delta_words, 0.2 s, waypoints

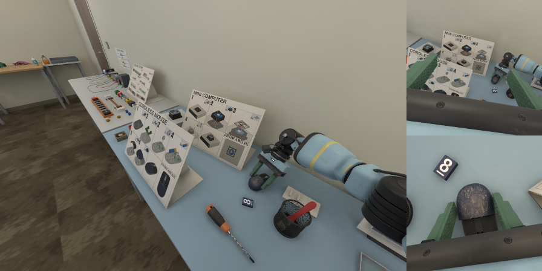R 231 512 375, -51 82 -26, -46 0 89, 57. L -198 -32 155, 49 32 81, 84 6 -54, 110. Base. Camera 551, 0 60 80, 100 0 0

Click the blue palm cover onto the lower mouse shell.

R right 2 away 2 tipaway 0 close 6 L right 0 B500500500
